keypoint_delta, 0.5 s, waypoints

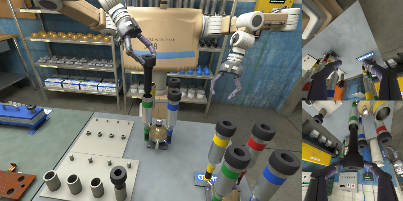R -7 177 541, 56 71 -43, 61 0 80, 43, tips 0 -29 145, 0 31 146. L 326 357 623, -21 94 -28, 79 0 -61, 54, tips 0 36 146, 0 -35 147. Base. Camera 1357, 1 54 84, 100 -3 0

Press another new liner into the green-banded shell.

R500568495509502515491501492t500541479i500443465 L500500500504500497497500502t500501500i500500500 B500500500
